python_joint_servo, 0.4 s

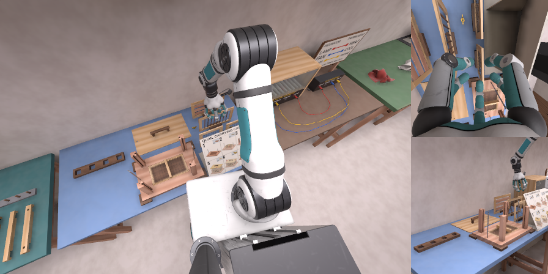R joints -5 38 102 -14 50 -122, 559 -3 263, -15 -19 -97, -73 68 -3, 45, tips 0 -31 147, 29 -10 147, 18 24 147, -18 25 146, -29 -10 147. Torso joints 893. Base. Camera 7 173 1004, 49 -10 -87, -19 -98 0
arm.servo_j([-0.085, 0.669, 1.782, -0.239, 0.871, -2.135])
arm.gripper.move(0.045)
arm.move_thumb(0.000, -0.031, 0.147)
arm.move_index(0.029, -0.010, 0.147)
arm.move_middle(0.018, 0.024, 0.147)
arm.move_ring(-0.018, 0.025, 0.146)
arm.move_little(-0.029, -0.010, 0.147)
torso.move(0.893)
base.move(0.000, 0.000, 0.000)

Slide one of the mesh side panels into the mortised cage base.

arm.servo_j([-0.176, 0.681, 1.858, -0.405, 0.779, -2.396])
arm.move_index(0.029, -0.009, 0.147)
arm.move_middle(0.018, 0.025, 0.147)
arm.move_ring(-0.018, 0.025, 0.147)
